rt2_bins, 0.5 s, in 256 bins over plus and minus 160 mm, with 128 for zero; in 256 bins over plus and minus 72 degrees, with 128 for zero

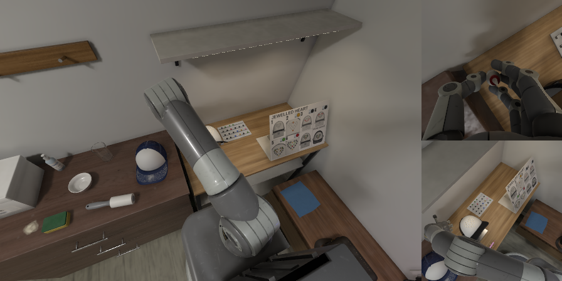R 745 22 864, 28 -28 -92, -59 -80 7, 25, tips 0 -23 175, 30 7 177, 0 26 178, -30 4 177. Camera 9 128 1709, 56 -23 -80, -38 -93 0

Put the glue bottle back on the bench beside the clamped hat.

0 128 128 126 128 128 128 238 128 128 128 128 128 128 128 128 128 128 128 128
